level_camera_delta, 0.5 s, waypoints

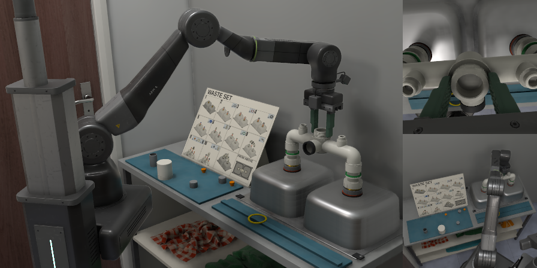R 336 510 1458, -1 100 0, 60 0 -80, 45. Base. Camera 781, -2 33 95, 100 5 0

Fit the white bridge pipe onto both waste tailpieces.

R500510500500500500490 B500500500
